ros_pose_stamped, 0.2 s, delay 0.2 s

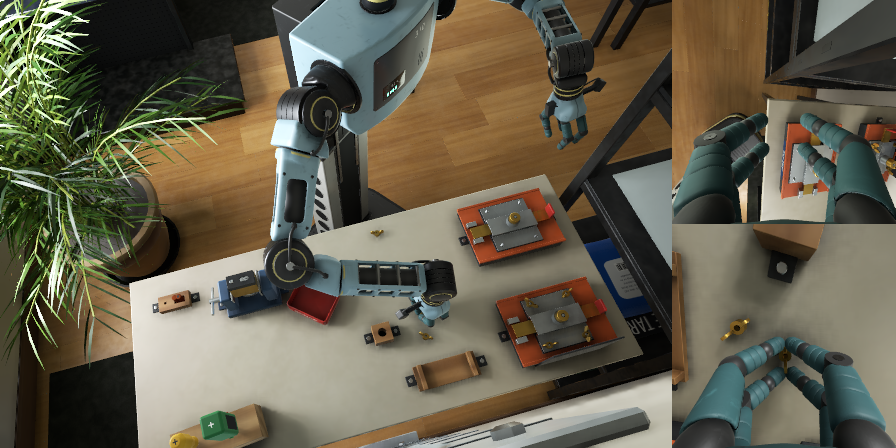R 406 -270 23, 0 0 -100, -93 37 0, 0, tips 19 -6 131, 19 8 131, -19 9 130, -19 -6 130. L 430 246 182, 28 0 -96, 82 -51 24, 33, tips 19 25 131, 19 -24 131, -19 -24 131, -19 24 131. Base. Camera 483 -593 1138, -32 30 -90, 78 63 -7
right_pose: {position: {x: 0.4062, y: -0.2698, z: 0.0229}, orientation: {x: -0.561, y: 0.828, z: -0.001, w: 0.000}}
right_gripper: {position: 0.0000}
right_thumb: {thumb_x: 0.0188, thumb_y: -0.0065, thumb_z: 0.1310}
right_index: {index_x: 0.0186, index_y: 0.0084, index_z: 0.1313}
right_middle: {middle_x: -0.0186, middle_y: 0.0094, middle_z: 0.1303}
right_ring: {ring_x: -0.0186, ring_y: -0.0057, ring_z: 0.1303}
left_pose: {position: {x: 0.4303, y: 0.2460, z: 0.1816}, orientation: {x: 0.861, y: 0.488, z: 0.121, w: 0.070}}
left_gripper: {position: 0.0327}
left_thumb: {thumb_x: 0.0186, thumb_y: 0.0246, thumb_z: 0.1312}
left_index: {index_x: 0.0186, index_y: -0.0244, index_z: 0.1309}
left_middle: {middle_x: -0.0186, middle_y: -0.0244, middle_z: 0.1312}
left_ring: {ring_x: -0.0186, ring_y: 0.0241, ring_z: 0.1312}
base: {forward: 0.0000, left: 0.0000, turn_left: 0.000}

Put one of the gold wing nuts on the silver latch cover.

right_pose: {position: {x: 0.4030, y: -0.2306, z: 0.0687}, orientation: {x: -0.654, y: 0.755, z: -0.032, w: 0.045}}
right_gripper: {position: 0.0005}
right_thumb: {thumb_x: 0.0189, thumb_y: 0.0018, thumb_z: 0.1278}
right_index: {index_x: 0.0186, index_y: -0.0040, index_z: 0.1261}
right_middle: {middle_x: -0.0186, middle_y: 0.0008, middle_z: 0.1269}
right_ring: {ring_x: -0.0186, ring_y: 0.0016, ring_z: 0.1270}
left_pose: {position: {x: 0.4303, y: 0.2459, z: 0.1817}, orientation: {x: 0.861, y: 0.488, z: 0.121, w: 0.070}}
left_gripper: {position: 0.0330}
left_thumb: {thumb_x: 0.0186, thumb_y: 0.0248, thumb_z: 0.1312}
left_index: {index_x: 0.0186, index_y: -0.0247, index_z: 0.1310}
left_middle: {middle_x: -0.0186, middle_y: -0.0242, middle_z: 0.1313}
left_ring: {ring_x: -0.0186, ring_y: 0.0245, ring_z: 0.1313}
